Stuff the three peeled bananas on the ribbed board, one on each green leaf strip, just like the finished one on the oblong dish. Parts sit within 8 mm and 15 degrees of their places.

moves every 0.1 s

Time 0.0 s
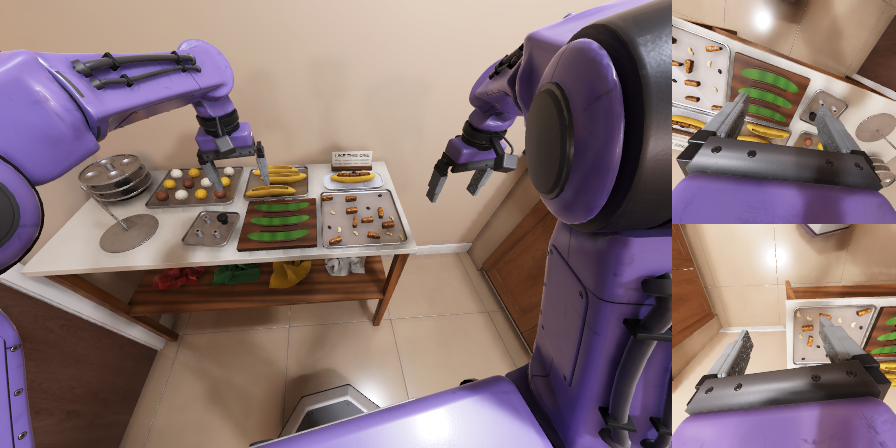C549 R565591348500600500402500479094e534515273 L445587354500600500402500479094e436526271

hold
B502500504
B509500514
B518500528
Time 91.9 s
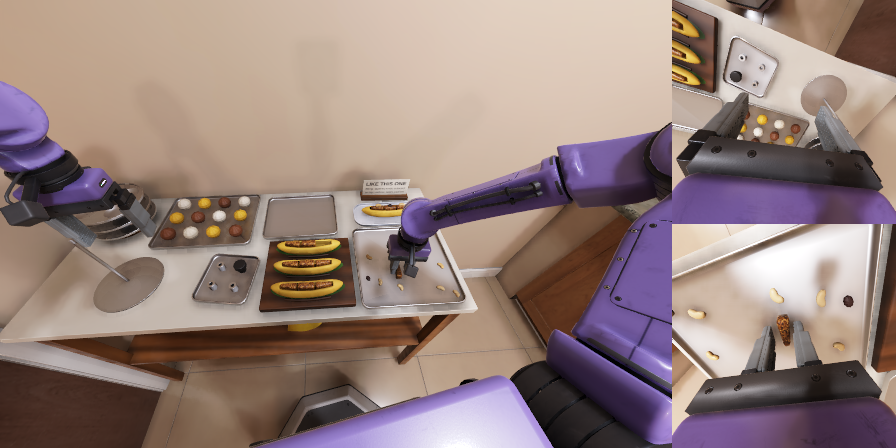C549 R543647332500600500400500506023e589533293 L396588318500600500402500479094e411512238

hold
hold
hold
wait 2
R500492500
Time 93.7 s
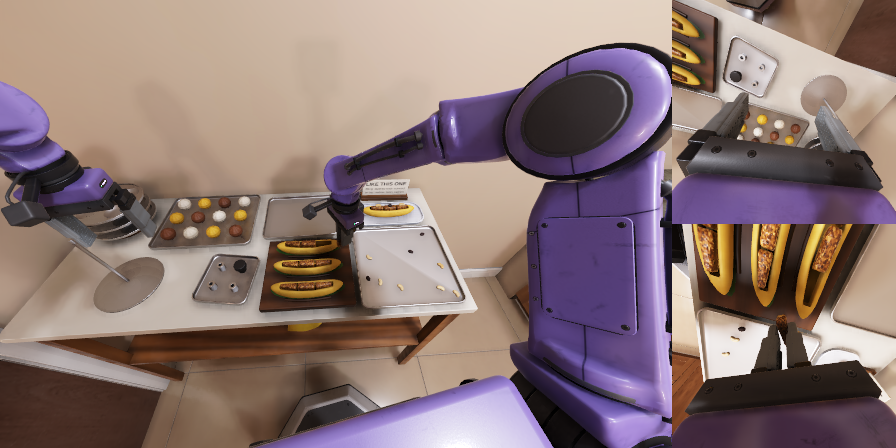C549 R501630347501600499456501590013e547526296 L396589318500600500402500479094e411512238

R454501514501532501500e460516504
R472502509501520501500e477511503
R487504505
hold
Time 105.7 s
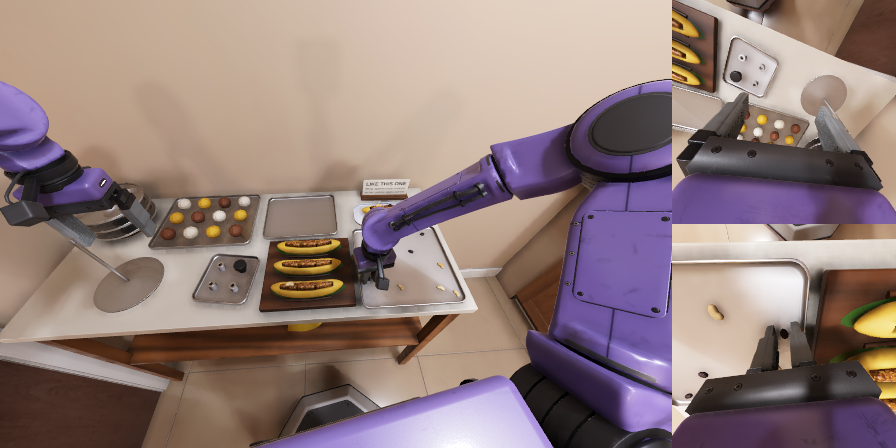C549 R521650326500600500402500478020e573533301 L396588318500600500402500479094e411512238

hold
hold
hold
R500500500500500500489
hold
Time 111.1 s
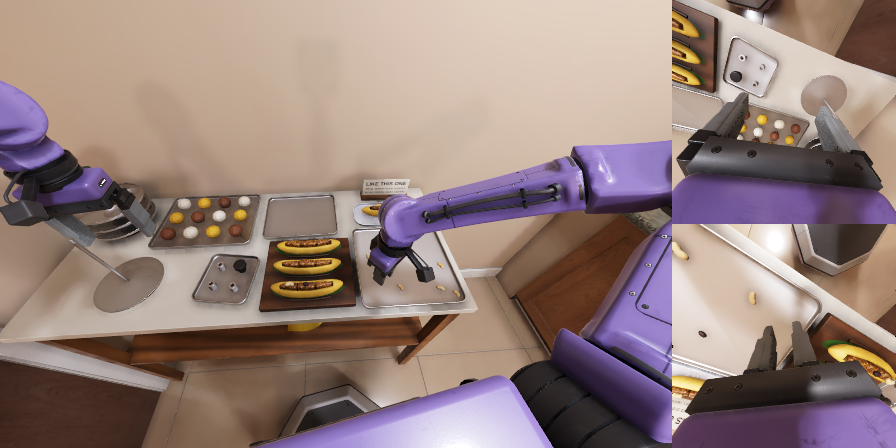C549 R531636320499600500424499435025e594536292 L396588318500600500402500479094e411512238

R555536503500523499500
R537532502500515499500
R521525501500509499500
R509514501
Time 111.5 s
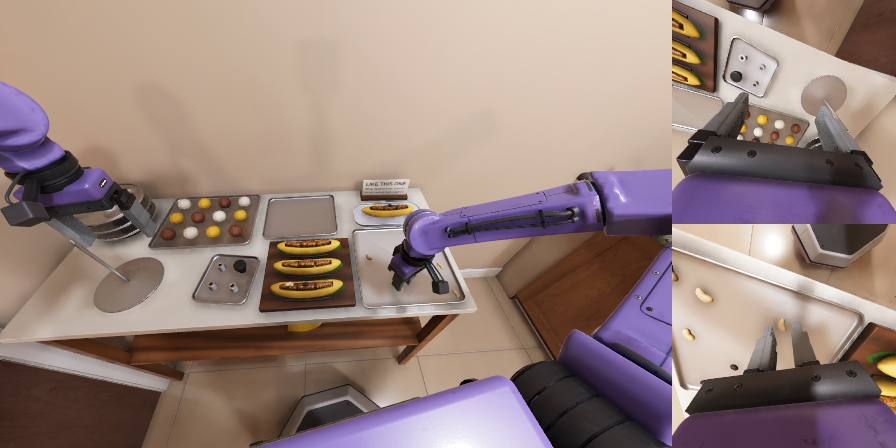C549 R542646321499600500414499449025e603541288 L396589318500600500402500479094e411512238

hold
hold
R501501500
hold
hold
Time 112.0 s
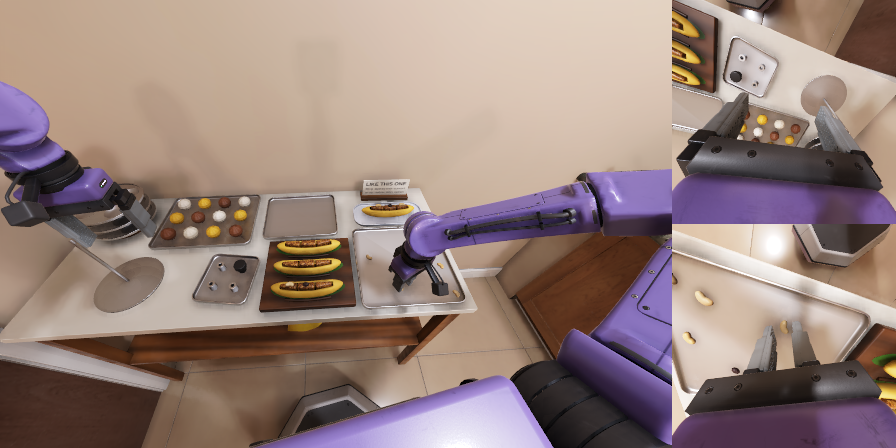C549 R543647321500600500414500449025e602542289 L396589318500600500402500479094e411512238

R501504499500501500500
R501508499500502500500
R501511499
R500511500
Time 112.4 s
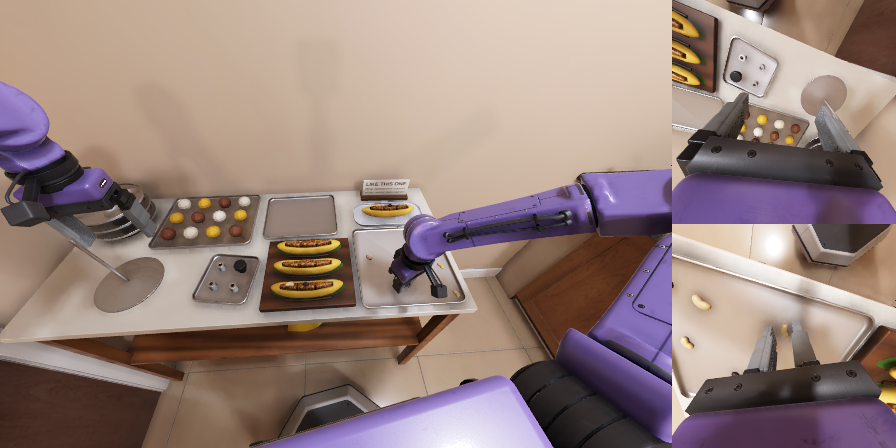C549 R543649321500600500413500451025e602542290 L396589318500600500402500479094e411512238

R500508500500501500500
hold
hold
hold
hold
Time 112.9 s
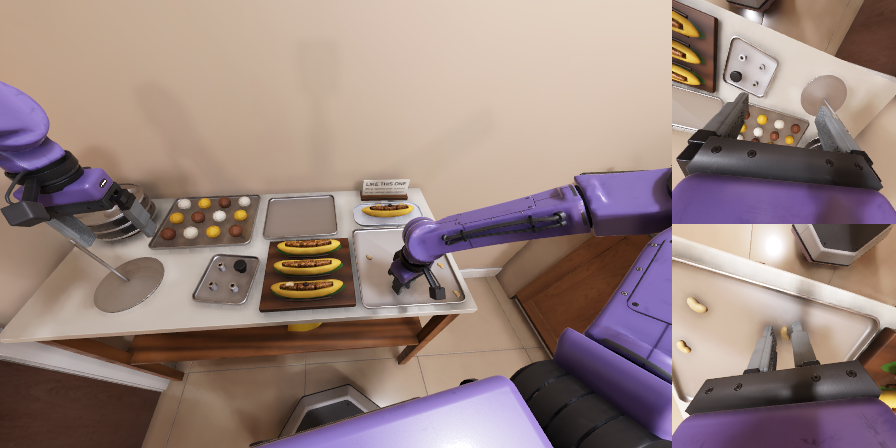C549 R543651321500600500413500451025e601543291 L396589318500600500402500479094e411512238

R500500500500500500485
hold
hold
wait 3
R500492500
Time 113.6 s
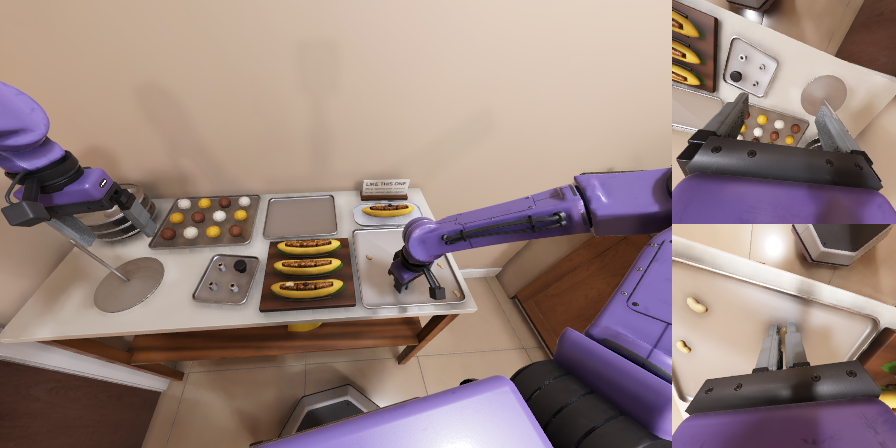C549 R543651321500600500413500451011e601543291 L396589318500600500402500479094e411512238

R498484500500499500500e505496492
R492470499500495500500e504492488
R482461498500489500500e499488490
R465458497500479500500e486485500
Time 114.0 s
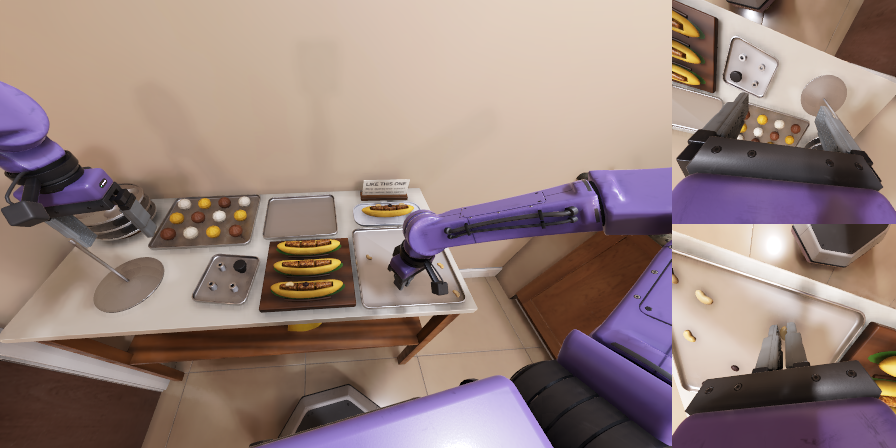C549 R541643320500600500415500448011e602540288 L396589318500600500402500479094e411512238

R449462497500470500500e471484513
R434474496500461499500e456488527
R425486494500456500500e446494535
R420495493500453500500e439501539
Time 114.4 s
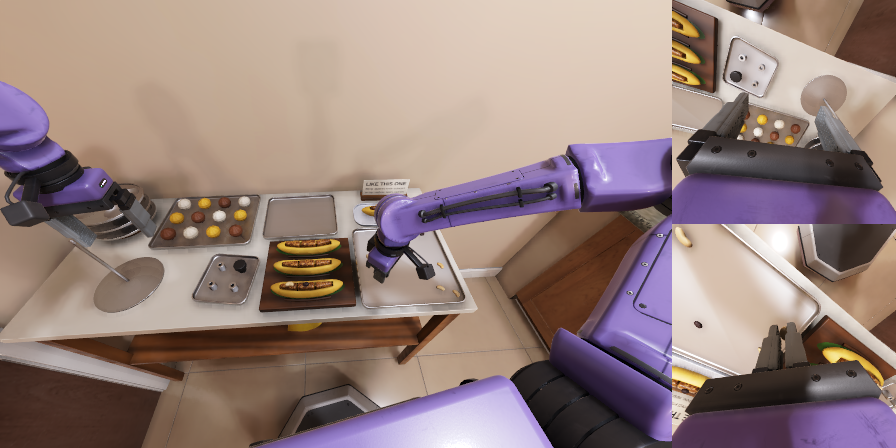C549 R524633320501600500439501421011e591536294 L396588318500600500402500479094e411512238

R419499493500452501500e437506537
R423501493500454501500e440511533
R430501494500458501500
R445501495499468501500
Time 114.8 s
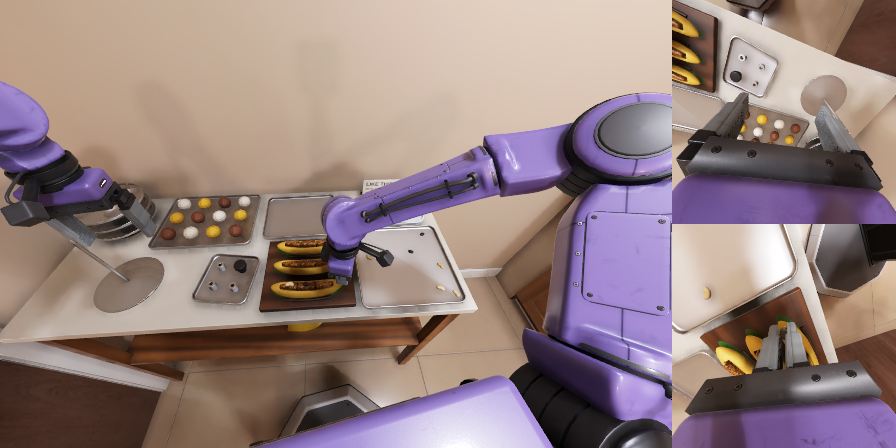C549 R500633318501600500485501401011e572538305 L396589318500600500402500479094e411512238

R461501497500477501500
R478501498500487501500
hold
hold
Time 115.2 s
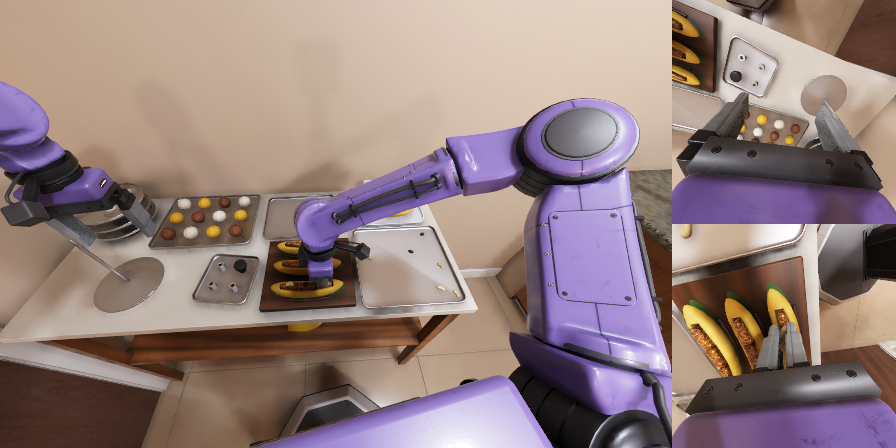C549 R490633317501600500505500400011e564540308 L396589318500600500402500479094e411512238

hold
R500500500500500501500
hold
hold
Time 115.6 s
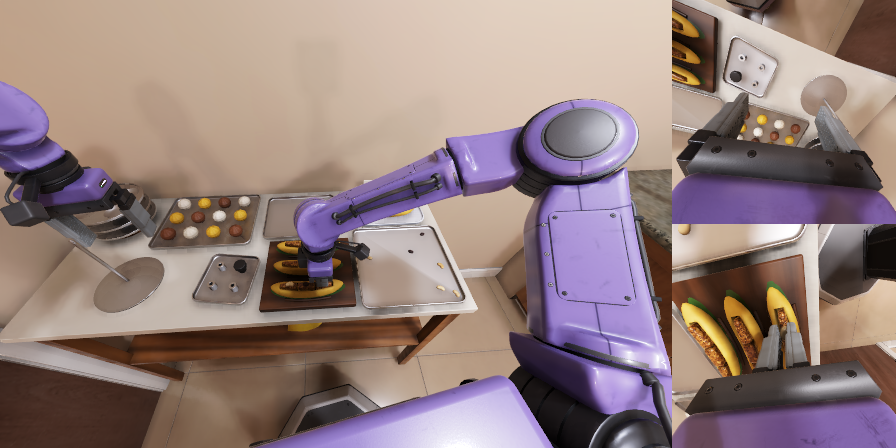C549 R489634317500600500505500400011e564540308 L396589318500600500402500479094e411512238

hold
R501503501
R501506501
R501508501
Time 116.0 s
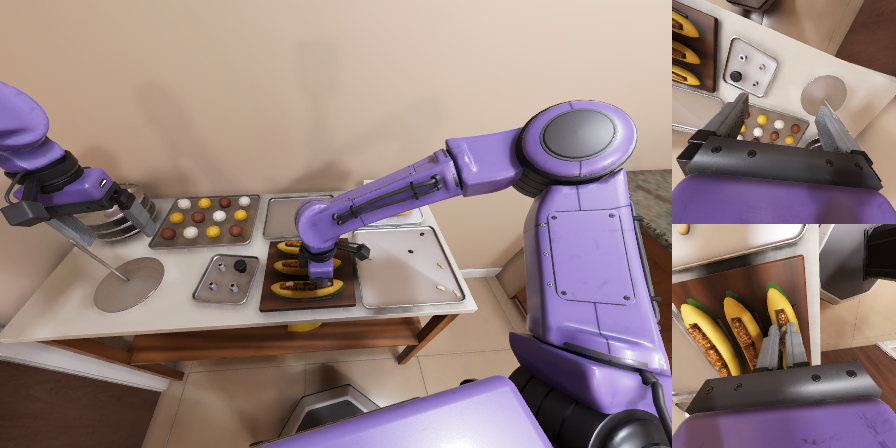C549 R490635317500600500505500400011e564540309 L396589318500600500402500479094e411512238

R500507500
R500505500
R500502500500500500515
R500501500
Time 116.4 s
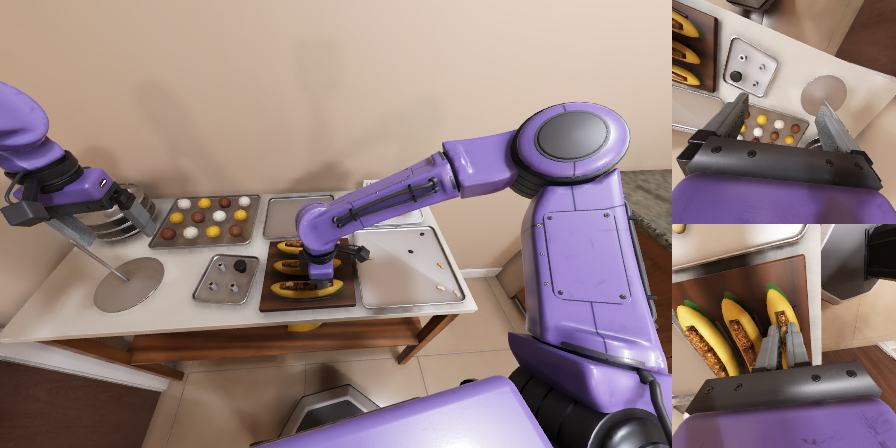C549 R490636317500600500505500400026e563541309 L396589318500600500402500479094e411512238

hold
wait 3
R500493500
R500487500
R501486500e505497497
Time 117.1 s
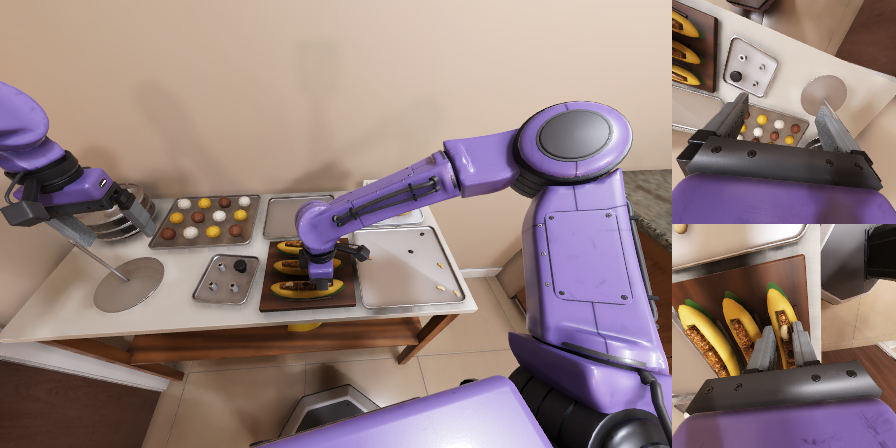C549 R490635317500600500505500400026e564540308 L396589318500600500402500479094e411512238

R504489500
R513495500499502500500
R527498501499505499497
R546499502500509499500
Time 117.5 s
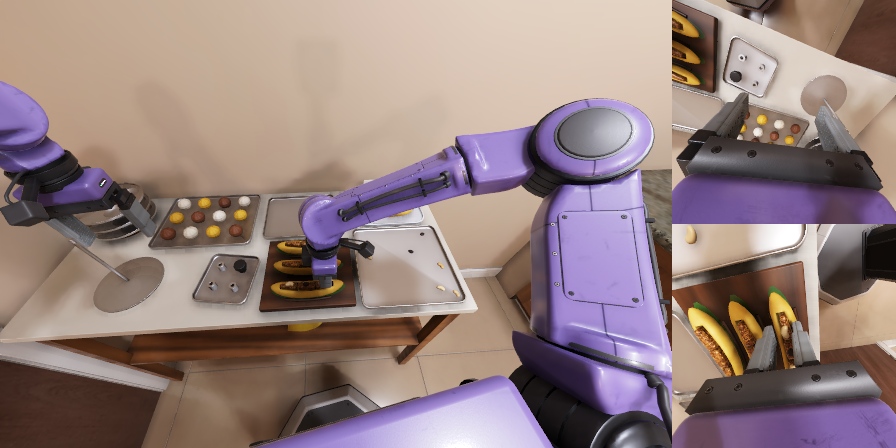C549 R493632317500600500504500400023e568540307 L396589318500600500402500479094e411512238

R563499503500512499500e558500482
R576499503500514500500
R583500503500515500500
R586500503500515500500e580518459
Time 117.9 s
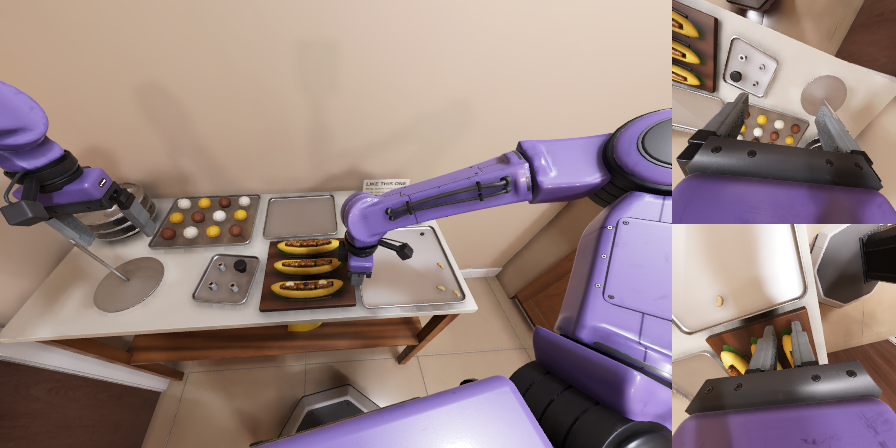C549 R514632319500600500490500401023e588540300 L396588318500600500402500479094e411512238

R586500502500515499500e580528452
R586501502499515499500e578541446
R583503502499515499500e571555442
R569507501499513499500e557561449
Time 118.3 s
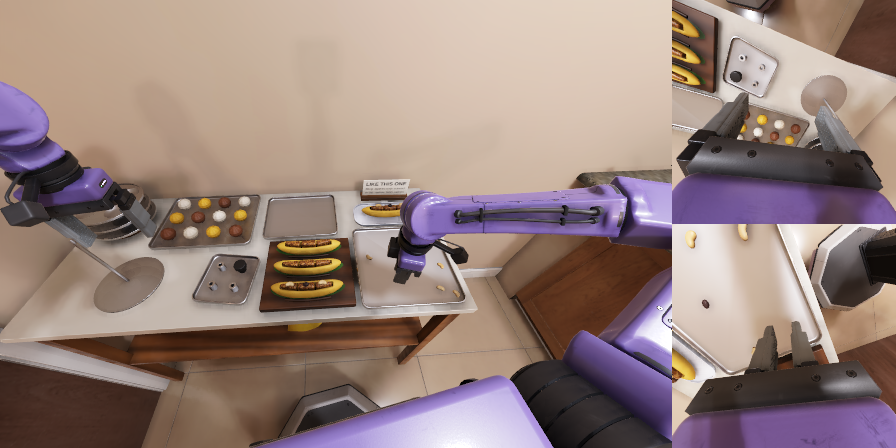C549 R541632319499600500474500404023e613551283 L396589318500600500402500479094e411512238

R553510500499510499500
R540512500500507498500
R534513501500506498500e518590472
R532515501500506499500e509599470
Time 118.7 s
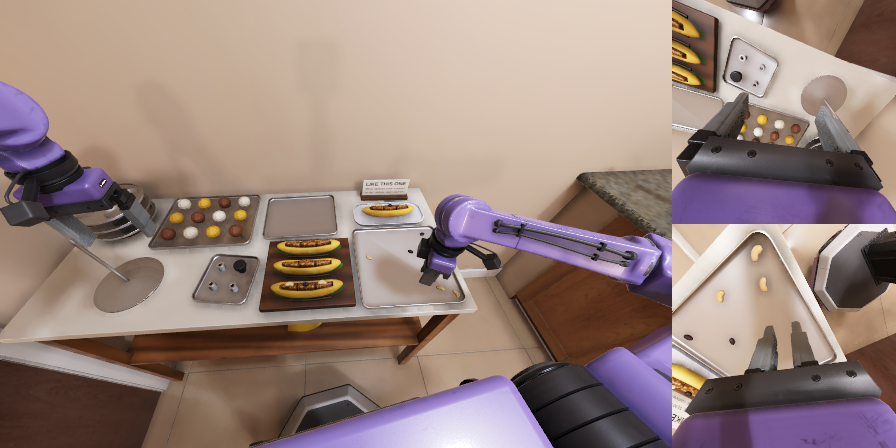C549 R556635319500600500464500407023e625574271 L396589318500600500402500479094e411512238

R537523502500507499500e502590465
R542531501500508499500e498562461
R536531500
R524525499500504498500
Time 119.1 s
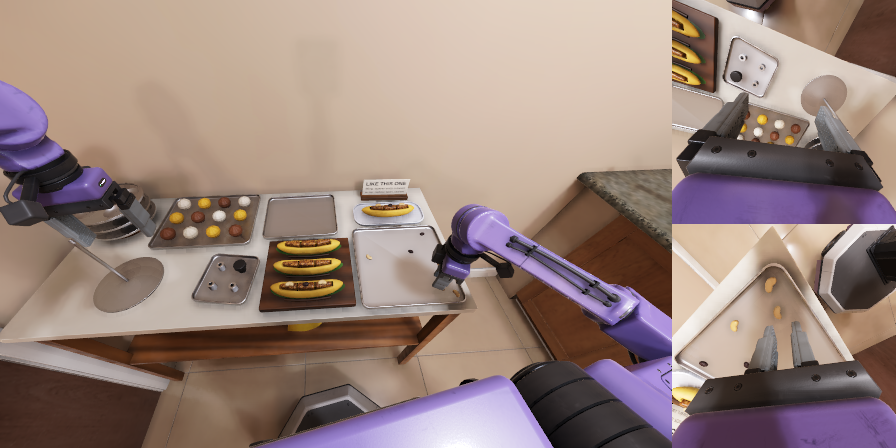C549 R567643320499600500458499409023e625599260 L396588318500600500402500479094e411512238

R512515500500502498500
hold
hold
hold
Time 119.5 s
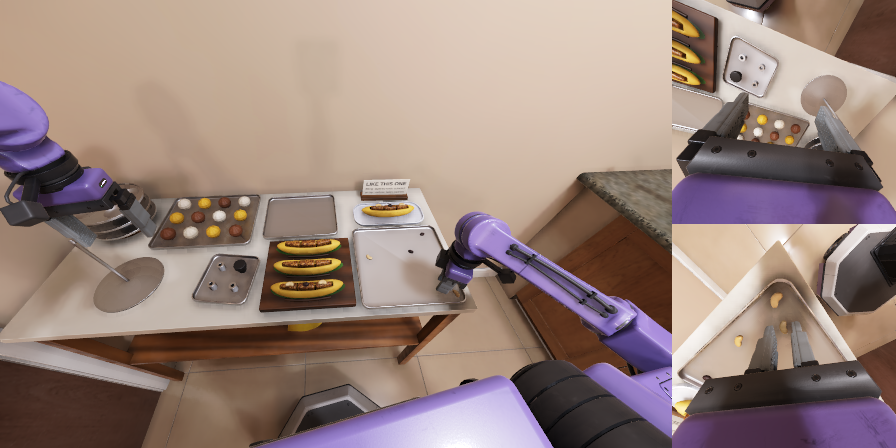C549 R570646320500600500456500410023e625601257 L396589318500600500402500479094e411512238

hold
R501504500500502500500
R501509500500503500500
R501512500
R500511500
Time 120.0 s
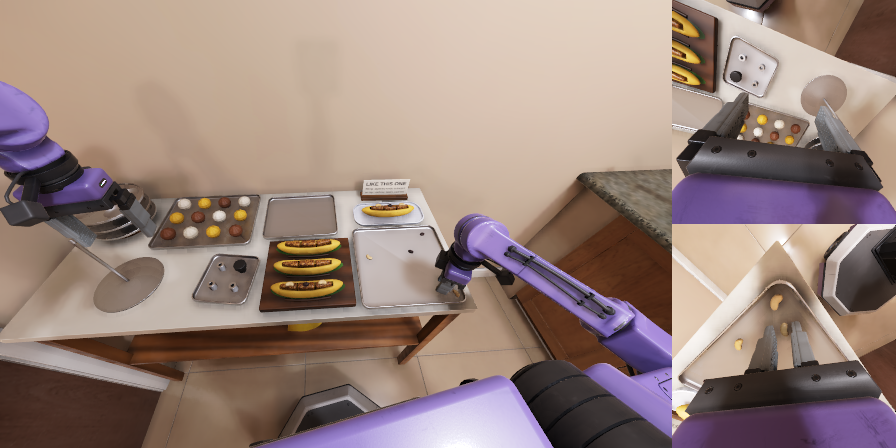C549 R570648320500600499454500411023e625601257 L396589318500600500402500479094e411512238

R500508500
hold
hold
hold
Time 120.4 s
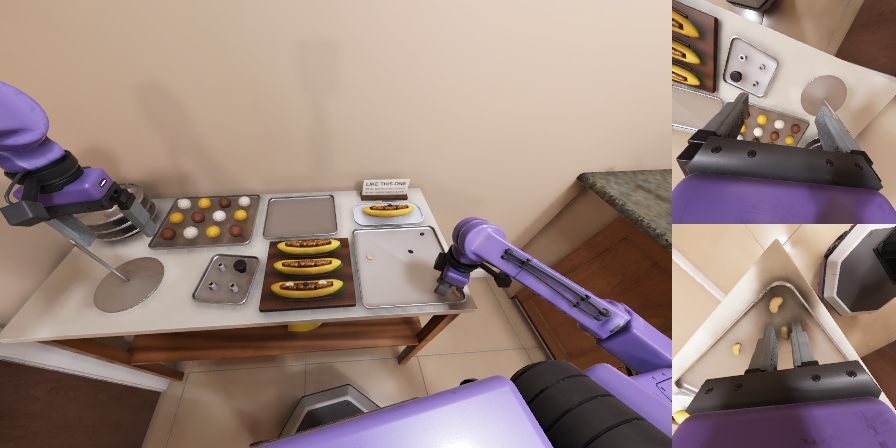C549 R570650320500600500454500411023e625602256 L396588318500600500402500479094e411512238

R500500500
R500500500501500500487
hold
hold
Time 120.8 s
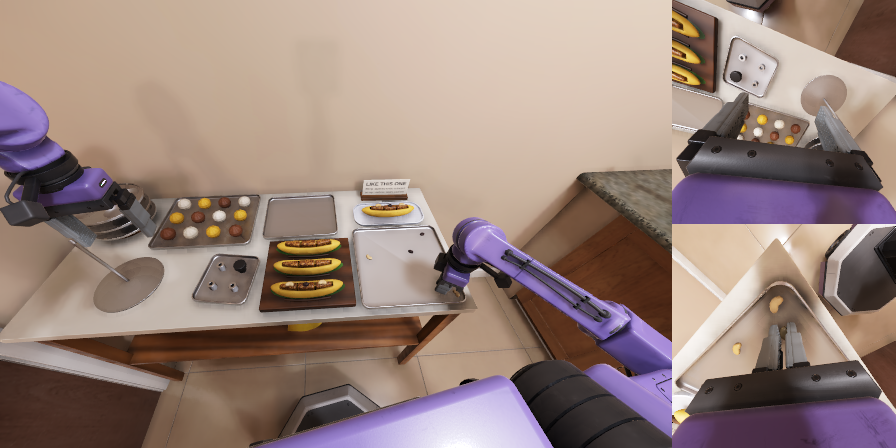C549 R570650320500600500454500411011e624602256 L396588318500600500402500479094e411512238

hold
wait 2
R500491500
R498481500e502493505
R489466501500499500500e504476517
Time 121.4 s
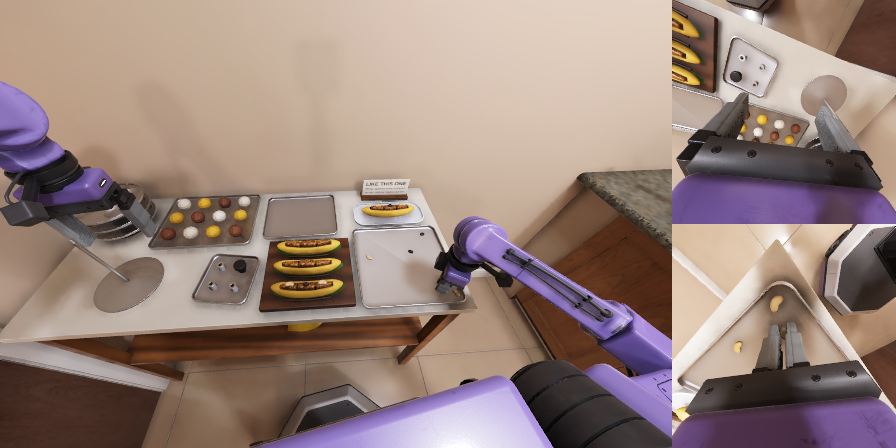C549 R570648320500600500454501411011e625602256 L396588318500600500402500479094e411512238

R477457503500497500500e506452530
R459457506500494500500
R442465508499491500500e488391562
R428477509499489501500
